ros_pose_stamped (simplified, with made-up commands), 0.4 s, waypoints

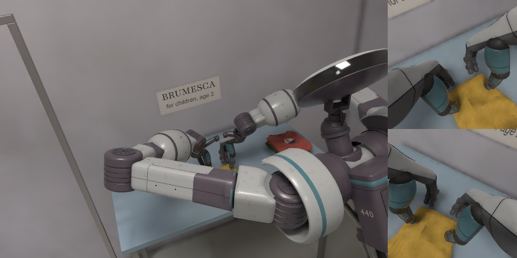R 699 56 58, -20 22 -95, 98 -2 -21, 50, tips 21 23 153, 30 93 155, 6 93 154. L 701 159 58, -24 -18 -95, -97 15 22, 50, tips 21 -23 153, 30 -93 155, 6 -94 155. Base. Camera -385 609 1030, 80 -30 -53, -42 -90 -13
right_pose: {position: {x: 0.6992, y: 0.0563, z: 0.0585}, orientation: {x: -0.713, y: -0.684, z: -0.006, w: 0.151}}
right_gripper: {position: 0.0498}
right_thumb: {thumb_x: 0.0212, thumb_y: 0.0229, thumb_z: 0.1532}
right_index: {index_x: 0.0299, index_y: 0.0932, index_z: 0.1545}
right_middle: {middle_x: 0.0060, middle_y: 0.0931, middle_z: 0.1544}
left_pose: {position: {x: 0.7013, y: 0.1594, z: 0.0578}, orientation: {x: 0.653, y: -0.742, z: -0.014, w: 0.150}}
left_gripper: {position: 0.0501}
left_thumb: {thumb_x: 0.0215, thumb_y: -0.0229, thumb_z: 0.1534}
left_index: {index_x: 0.0298, index_y: -0.0929, index_z: 0.1547}
left_middle: {middle_x: 0.0057, middle_y: -0.0937, middle_z: 0.1548}
base: {forward: 0.0000, left: 0.0000, turn_left: 0.000}

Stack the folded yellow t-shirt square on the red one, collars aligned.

right_pose: {position: {x: 0.6995, y: 0.0560, z: 0.0286}, orientation: {x: -0.715, y: -0.682, z: -0.010, w: 0.151}}
right_gripper: {position: 0.0496}
right_thumb: {thumb_x: 0.0214, thumb_y: 0.0227, thumb_z: 0.1533}
left_pose: {position: {x: 0.7006, y: 0.1593, z: 0.0285}, orientation: {x: 0.656, y: -0.739, z: -0.011, w: 0.153}}
left_gripper: {position: 0.0504}
left_thumb: {thumb_x: 0.0216, thumb_y: -0.0226, thumb_z: 0.1534}
base: {forward: -0.0001, left: 0.0000, turn_left: 0.000}
